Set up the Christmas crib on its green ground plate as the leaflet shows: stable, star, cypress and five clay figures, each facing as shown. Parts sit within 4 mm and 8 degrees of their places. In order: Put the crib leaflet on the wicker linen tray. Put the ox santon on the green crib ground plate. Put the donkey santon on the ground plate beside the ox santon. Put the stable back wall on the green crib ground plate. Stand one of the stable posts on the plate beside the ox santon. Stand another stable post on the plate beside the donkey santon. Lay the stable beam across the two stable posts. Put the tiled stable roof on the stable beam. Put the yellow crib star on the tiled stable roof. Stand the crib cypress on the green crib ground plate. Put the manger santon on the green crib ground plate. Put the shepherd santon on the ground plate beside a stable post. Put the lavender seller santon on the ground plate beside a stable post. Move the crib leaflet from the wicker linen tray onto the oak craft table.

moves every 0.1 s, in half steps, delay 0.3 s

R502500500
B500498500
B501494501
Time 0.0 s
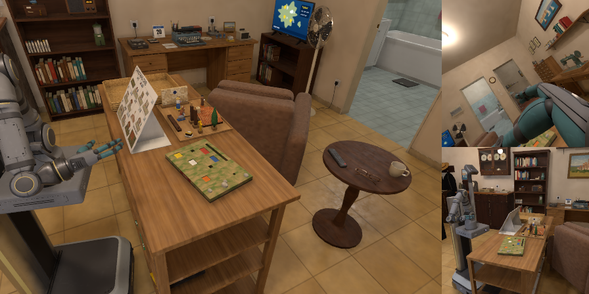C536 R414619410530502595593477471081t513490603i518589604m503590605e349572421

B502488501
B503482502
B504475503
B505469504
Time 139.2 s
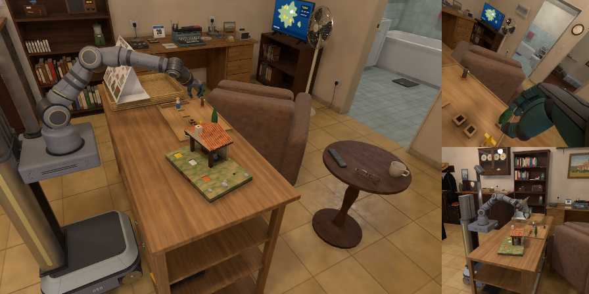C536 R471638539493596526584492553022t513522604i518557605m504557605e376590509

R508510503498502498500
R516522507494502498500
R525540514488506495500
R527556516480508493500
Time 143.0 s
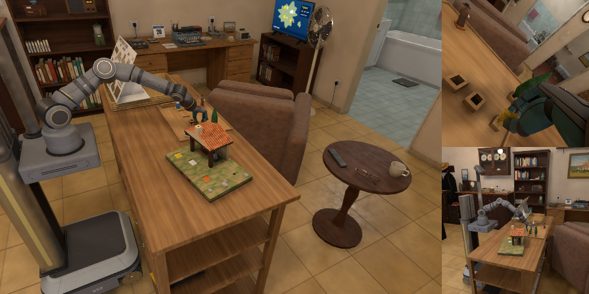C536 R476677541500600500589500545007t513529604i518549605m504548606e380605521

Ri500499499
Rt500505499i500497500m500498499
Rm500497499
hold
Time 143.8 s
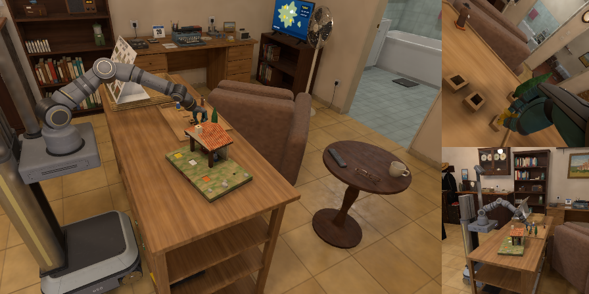C536 R476677541500600500589500545005t513530605i518547606m503547606e380605521

R500462498
R500456498500498498500
R498446494498496496500
R499432484498496494500
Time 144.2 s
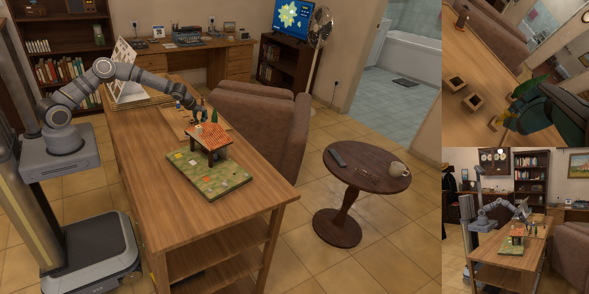C536 R476674541500600500589500545005t513529605i518547606m503547605e380605521

R496412468497494490500
R495396452497492488500
R494386434495490484500
R493386420495488482500
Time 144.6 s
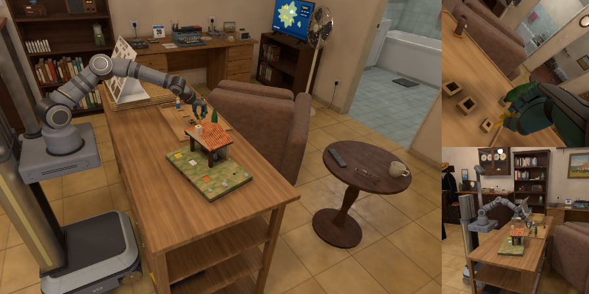C536 R476666540502600499589498546005t513530605i518547606m503546605e378601520

R494392406495486482500
R494400396495486480500
R493414384495486480500e472442432
R490426376495486480500
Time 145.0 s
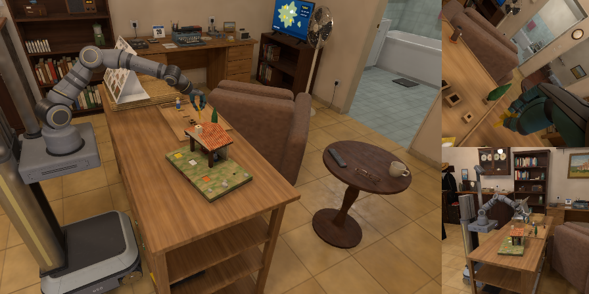C536 R475648530511599497585492551005t513530605i518547606m503546605e373592516

R490438366493486480500
R490446364493486480500
R492448366495488482500
R492450372495488482500
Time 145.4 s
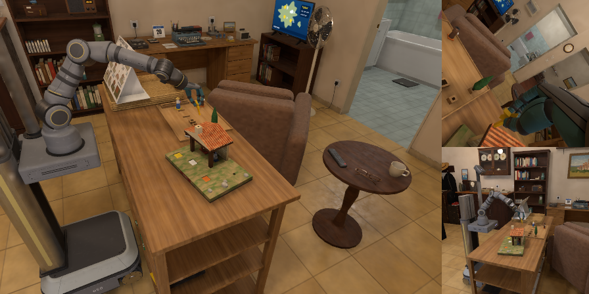C536 R474635512522597496580484558005t513530605i518547606m503546605e368583506

R493462386495490486500
R494480402495492488500
R496504432497494490500
R497520458
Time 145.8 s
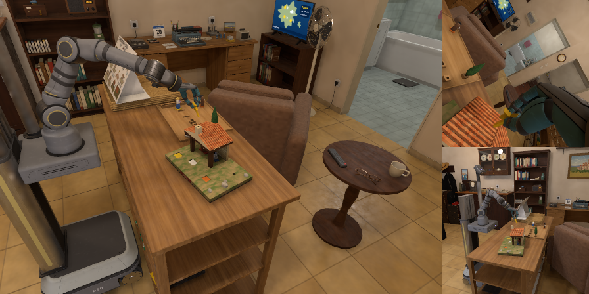C536 R473626491533594495573478564005t513530605i518547606m503546605e366578496

R499522480
hold
hold
hold
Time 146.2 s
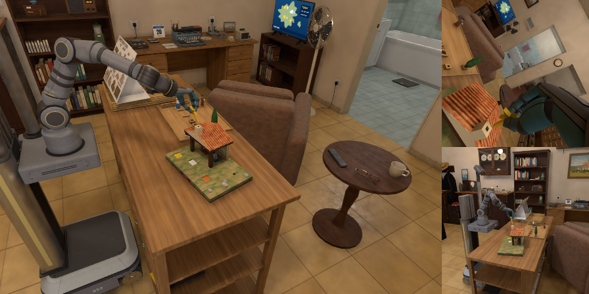C536 R473626480538593495570475567005t513530605i518547606m503546605e366577491

hold
R500500500504496498500
R498502498506494496500
R498508498
R498512500504496498500
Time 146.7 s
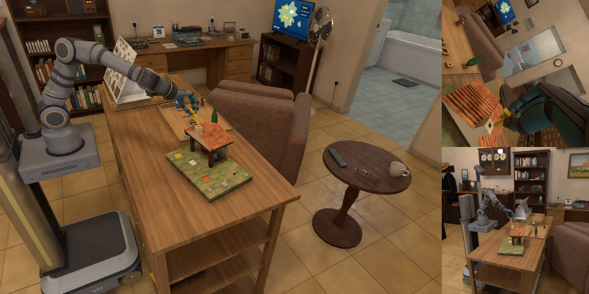C536 R472628480538592495570475567005t513530605i518547606m503546605e367577491

R500514500
R500512500t501505499m500499500
R502508500
R500506500
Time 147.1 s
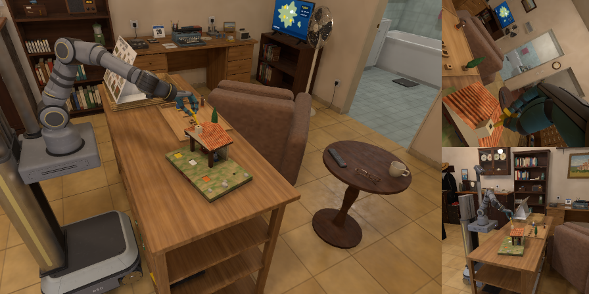C536 R472629480540592498568472568005t513530605i518547606m503546605e367577490

R498504500
R496504500500500502500
R500502500500500508500
R508500500501500516500
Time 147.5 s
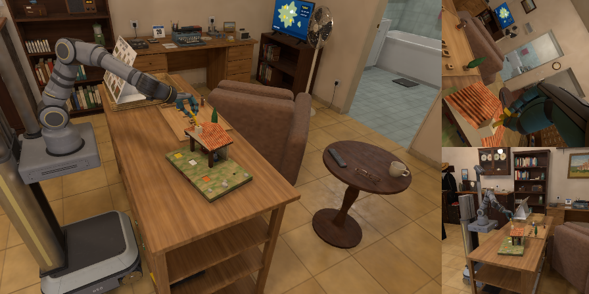C536 R472630480540592499567472568005t513530605i518547606m503547606e367578490

R514498499501500524500
R518496499502500528500
R524496499502500536500
R530498496503500542500
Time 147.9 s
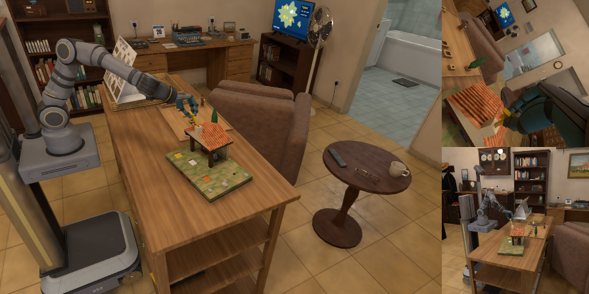C536 R472631480537593499568474568005t513530605i518547606m503547606e368578490

R534500498503500550500
R532506498503500550500
R522512499502500538500
R512516499i499497498m500497498
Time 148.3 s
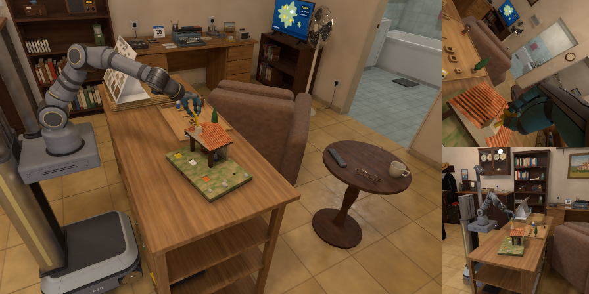C536 R475630480520598500572486568005t513530605i518547606m503547606e378584491

R504516500
R502516500
hold
hold
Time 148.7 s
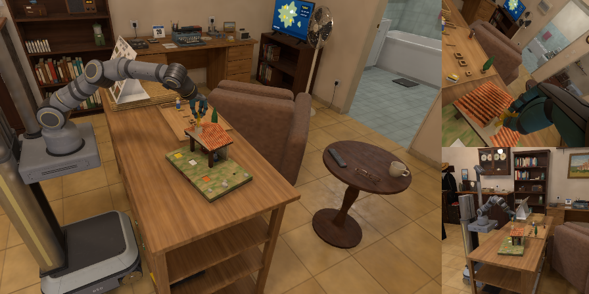C536 R478632479497600501573501568005t513530605i518547606m503547606e390596485

hold
R500502500
hold
R500500500
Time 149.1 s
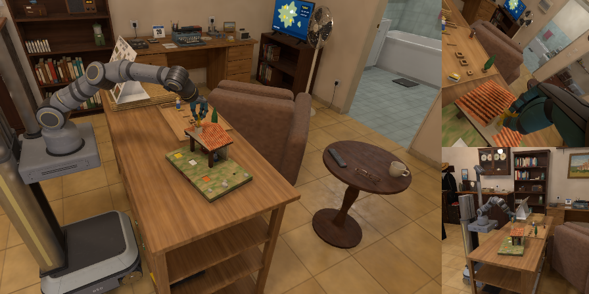C536 R478634479496600502573502568004t513530605i517548605m503546605e390597485

Rt500504499i500498500m500499500
Rt500501500i500499500
Rt500499500i500501500m500501500
Rt500499500
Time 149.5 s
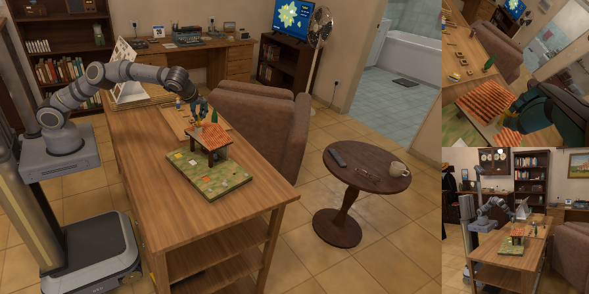C536 R478634479496600502573502568004t513530605i517548605m503546605e390597485

Rt500498500i500502500m500502500
Rt500497500i500503500m500503500
Rt500495500i500505500m500506500
Rt500497500
